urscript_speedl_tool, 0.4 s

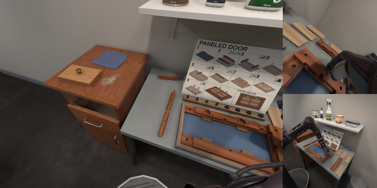R 536 445 143, 2 100 1, 92 -2 -40, 0, tips 13 34 104, 20 43 105, 6 43 105, -8 34 53, -18 33 48. Base. Camera 515, 0 74 67, 100 0 0

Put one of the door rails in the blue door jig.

speedl(in_tool([0.000, 0.020, 0.017, -0.04, 0.01, 0.08]), a=5)
rq_move(98)
set_thumb([0.000, -0.050, 0.001])
set_index([-0.001, 0.051, -0.003])
set_middle([-0.001, 0.049, -0.001])
set_ring([0.000, 0.000, 0.005])
set_little([-0.001, 0.000, 0.002])
set_base([0.000, 0.000, 0.000])
